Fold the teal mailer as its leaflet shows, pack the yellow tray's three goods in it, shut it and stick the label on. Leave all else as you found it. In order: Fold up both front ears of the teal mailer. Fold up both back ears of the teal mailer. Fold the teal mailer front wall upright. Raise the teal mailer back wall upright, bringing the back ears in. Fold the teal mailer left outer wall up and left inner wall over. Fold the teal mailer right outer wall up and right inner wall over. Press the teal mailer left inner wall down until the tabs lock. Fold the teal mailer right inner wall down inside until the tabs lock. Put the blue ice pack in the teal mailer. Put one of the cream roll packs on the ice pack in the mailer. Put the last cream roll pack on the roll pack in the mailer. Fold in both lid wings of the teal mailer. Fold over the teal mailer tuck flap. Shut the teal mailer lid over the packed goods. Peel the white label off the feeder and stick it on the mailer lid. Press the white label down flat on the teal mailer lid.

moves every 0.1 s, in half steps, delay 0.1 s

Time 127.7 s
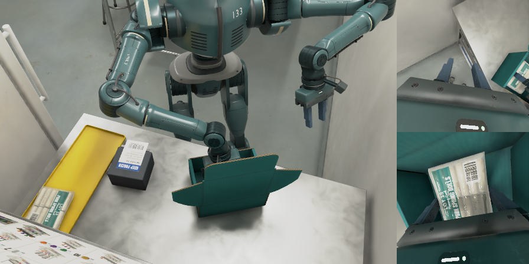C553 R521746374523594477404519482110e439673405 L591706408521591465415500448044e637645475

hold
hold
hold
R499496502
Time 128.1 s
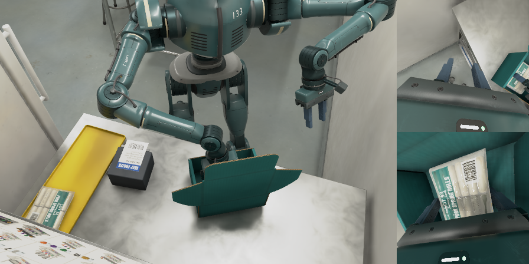C553 R521746374526594478404522481110e438673405 L591705408521591465415500448044e637644475

R494482505
R487460511e475474504
R486440512e475466504
R494420508500504500500e487454501
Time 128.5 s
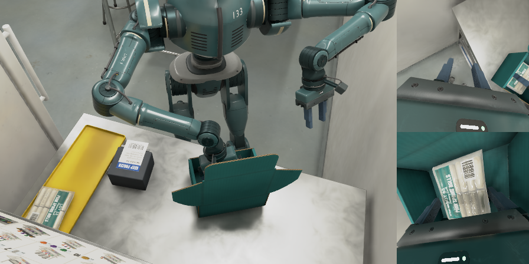C553 R519738376527594478404523481110e434669406 L591705408521591465415500448044e637644475

R496408502500506503500
R469412495501506506500
R435430491501508506500
R412456486500508503500
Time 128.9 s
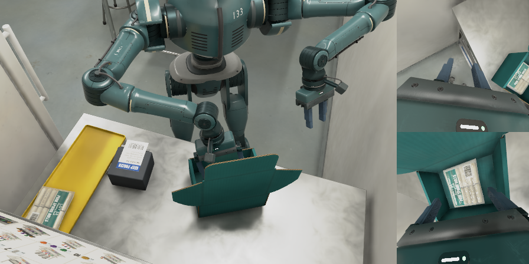C553 R512720375523595477403520487110e428659408 L591706408521591465415500448044e637644475

R398476484500506503500
R394492483501506506500
R392496482501508506500
R392500482501508506500e433500546
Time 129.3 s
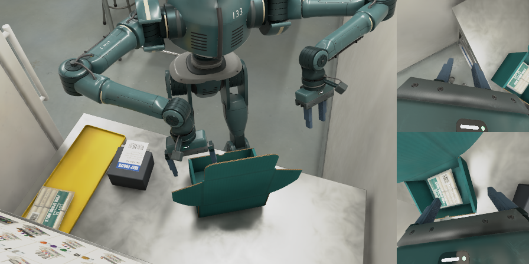C553 R489716371519595476402517492110e411659416 L591706408521591465415500448044e637644475

R391502484499508504500e439500548
R392502487499508504500e441502551
R393502488501508506500e447506551
R392504487501508506500e456506548
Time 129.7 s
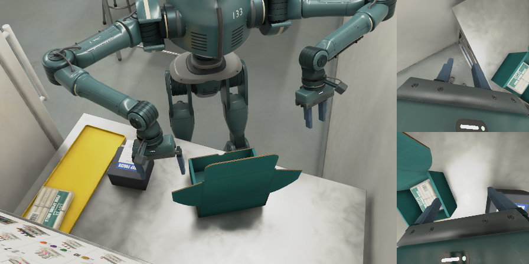C553 R465717368514596475401514498110e398659428 L591705408521591465415500448044e637644475

R390504486501506506500e457506550
R393504488499506504500e465506546
R392504490499508504500
R393504492499508504500
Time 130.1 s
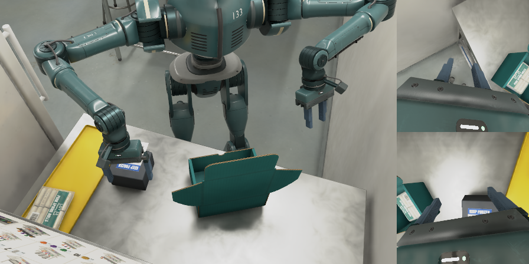C553 R441718366510596475401511503110e390661438 L591706408521591465415500448044e637645475

R391504491501508506500
R392506490501508506500
R391506491499508504500
R393508492498508506500
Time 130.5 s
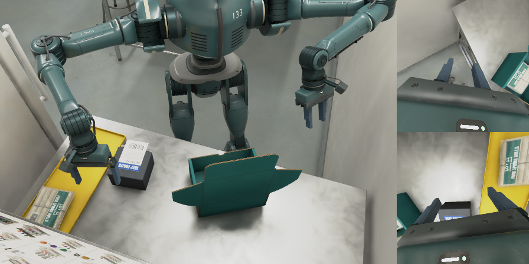C553 R417719364505597475401508509110e385663447 L591706408521591465415500448044e637645475

R393510492500508507500
R392512490501508506500
R393516488499506504500
R397528486499506504500
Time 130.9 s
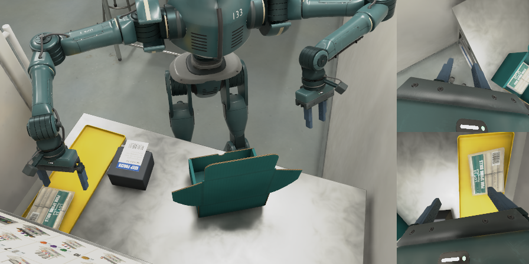C553 R394721362500597475401504514110e383664450 L591706408521591465415500448044e637645475

R407542483499508504500e506500485
R436566476499508504500e512504469
R465582473499508504500e519512460
R487556481e514510470
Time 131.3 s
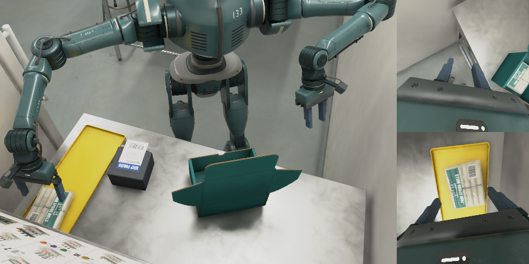C553 R378735358496597475402501519110e386665444 L591706408521591465415500448044e637644475

R499518492
R503500500499500502500
hold
hold
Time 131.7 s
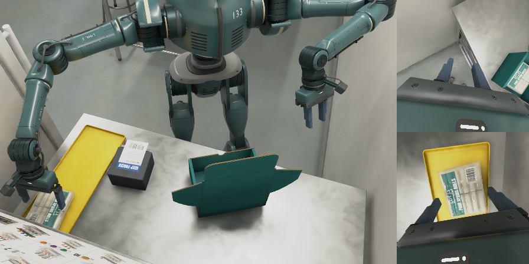C553 R378737357495597474402500520110e387666443 L591706408521591465415500448044e637645475

R497506500498500489500
R495510504496498478500
R492512504496498475500
R493510503496500478500
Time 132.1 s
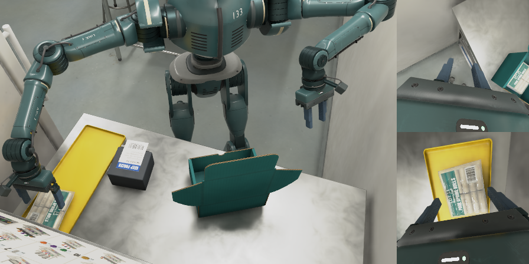C553 R377739357507596473403513519110e386667444 L591706408521591465415500448044e637645475

R497514500495500487500
R501518498
R506512499500500500500
R512504496
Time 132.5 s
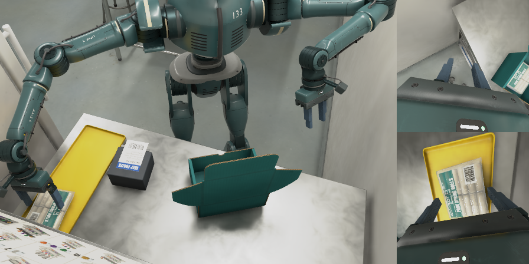C553 R377742357513595471404519519110e387668443 L591706408521591465415500448044e637645475

R514500498
R508500499
R502502501
R496506502
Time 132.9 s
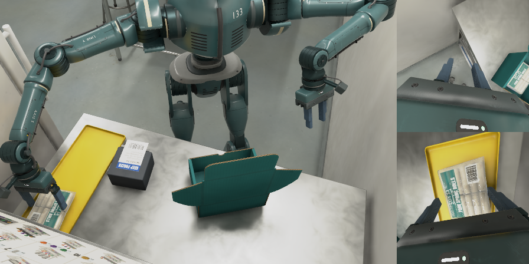C553 R379742357513595471404519519110e387668443 L591706408521591465415500448044e637645475

R494512501
R497516500
R501512498
R504506498
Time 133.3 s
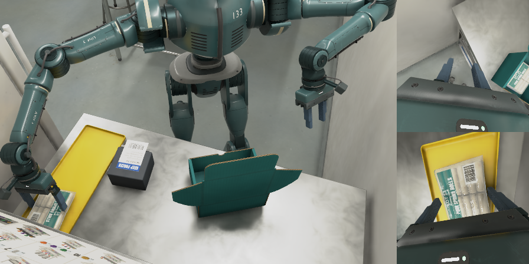C553 R378745357513595471404519519110e387669443 L591706408521591465415500448044e637645475

R506502499500500503500
R506502499501500506500
R506506499504500512500
R503512500505500521500
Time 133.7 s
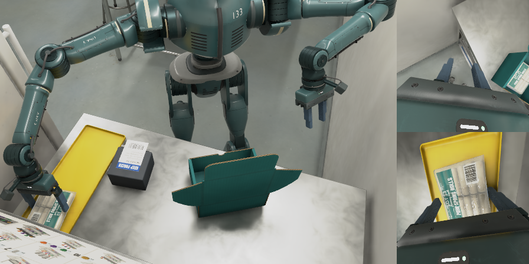C553 R379746357508596472403514519110e387669442 L591706408521591465415500448044e637645475

R500514500505500521500
R500514500503500517500
R499520502502500514500
R499526502504500512500
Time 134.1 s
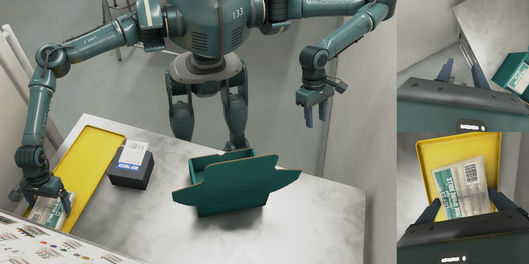C553 R380746357496596473402502519110e388668441 L591705408521591465415499448044e636644475

R496530502505500511500
R496532502506500509500
R496530502506498509500
hold
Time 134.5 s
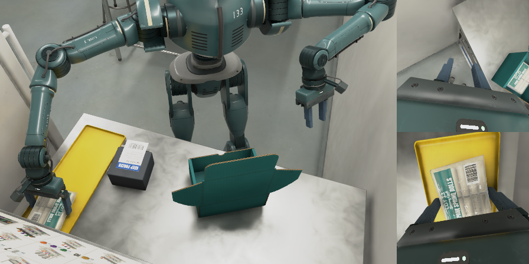C553 R380747356494596473402499520110e388668441 L591706408521591465415499448044e636645475

hold
hold
hold
R498522503
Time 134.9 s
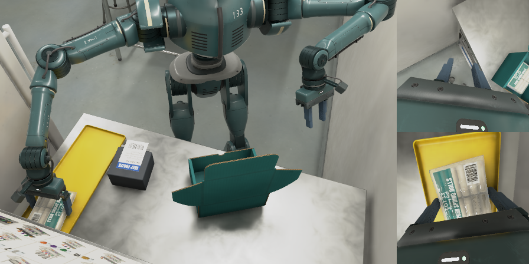C553 R380747356493596473402499520110e388668441 L591706408521591465415499448044e637645475

R498520503
R498510503504498501500
R498498503504498498500
R496478502
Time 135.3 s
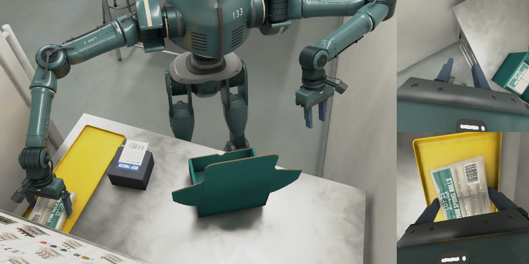C553 R380747357495596474402500519110e388668441 L591706408521591465415500448044e637645475

R498456499
R500438500
R500438500
R500460500
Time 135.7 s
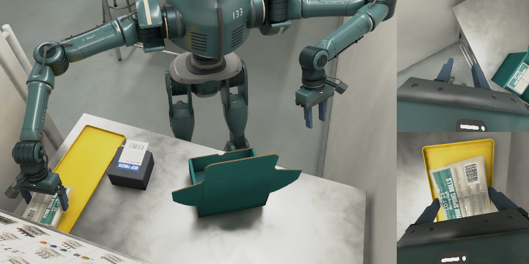C553 R380736357494597475402499519110e387666443 L591705408521591465415500448044e637644475

hold
hold
hold
hold
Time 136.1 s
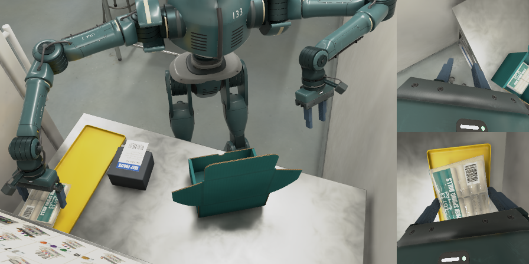C553 R380735356494597475402499519110e386666443 L591706408521591465415500448044e637645475

R506458512499498502500
R519420521499494502500
R550420523500492500500
R579448520500492500500
